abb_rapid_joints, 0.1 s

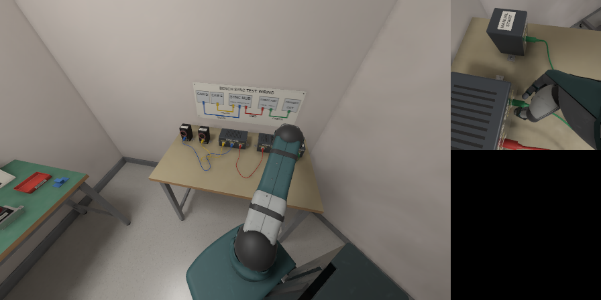R joints 57 60 74 25 107, 461 -575 46, 73 -7 -68, -64 -41 -64, 13, tips 15 27 125, 15 67 125, 7 43 73. Torso joints 635. Base. Head -32 44. Camera 10 129 810, 60 -38 -70, -54 -84 0
MoveAbsJ [57.4,59.9,74.0,24.9,106.7], vmax, fine, tool0;
g_MoveTo 13.0;
Set_thumb [15.3,27.2,124.7];
Set_index [15.3,67.1,125.5];
Set_middle [6.5,43.4,73.3];
Set_torso [634.6];
Set_base [0.0,0.0,0.0];
Set_head [-32.3,44.4];

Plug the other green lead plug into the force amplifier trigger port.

MoveAbsJ [58.6,55.7,79.3,23.5,105.9], vmax, fine, tool0;
g_MoveTo 14.6;
Set_thumb [15.7,26.0,124.7];
Set_index [15.2,68.2,125.5];
Set_middle [6.5,43.3,74.1];
